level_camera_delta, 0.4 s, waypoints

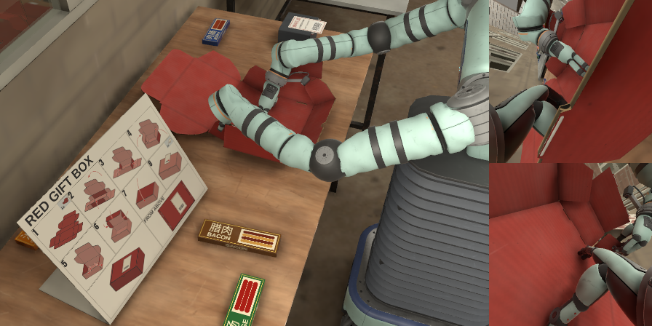R 55 1036 1182, -19 98 8, -45 -2 -89, 81, tips 13 -32 88, 18 110 90, 4 111 91. L -56 969 1078, -33 93 12, -32 1 -95, 0, tips 12 -29 92, 17 -40 90, 5 -39 54. Base. Camera 1033, 0 72 70, 100 0 0

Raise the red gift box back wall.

R501516501500501499500t506513509i501496503m502492505 L539501498504478488501t506481487i502510493m500501499 B500500500
